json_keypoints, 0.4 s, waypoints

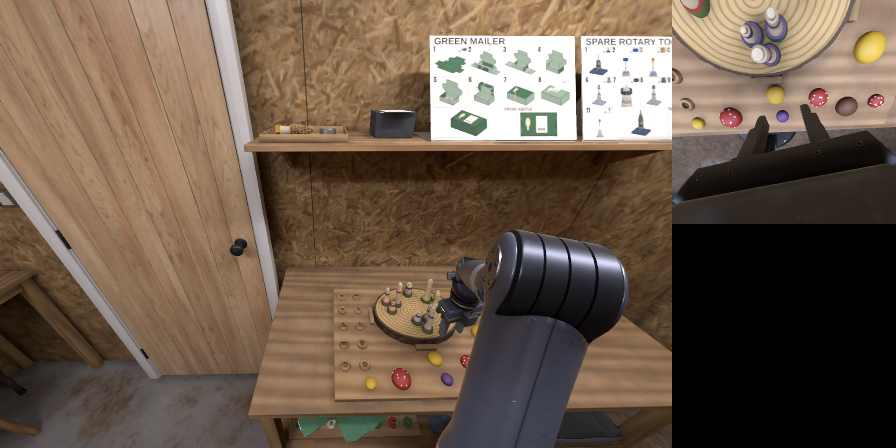R 452 -196 159, 0 1 -100, 24 -97 0, 48. Base. Camera 31 152 760, 87 -1 -49, -1 -100 0
{"arm": {"points": [452.1, -196.3, 278.7, 444.4, -162.7, 158.9, 460.4, -228.7, 158.6]}, "base": [0.0, 0.0, 0.000]}

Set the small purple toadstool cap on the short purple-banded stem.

{"arm": {"points": [390.6, -191.0, 189.8, 373.2, -160.6, 70.1, 406.8, -219.7, 69.5]}, "base": [-0.2, 0.2, 0.000]}
